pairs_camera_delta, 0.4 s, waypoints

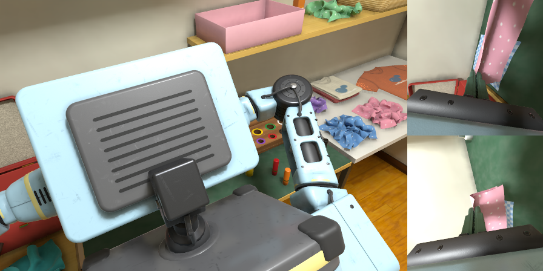R -131 18 854, -32 0 95, 30 95 11, 2. L -295 77 799, -32 0 95, 32 94 11, 2. Base. Camera 762, -7 -78 -63

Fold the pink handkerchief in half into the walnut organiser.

R: position x=+1 y=+0 z=+0 rotation rx=+0.0 ry=+0.0 rz=+0.0 grip=-2 | L: position x=+0 y=+0 z=+0 rotation rx=+0.0 ry=-0.1 rz=+0.0 grip=-2 | base forward=+7 left=-55 turn_left=+0.0
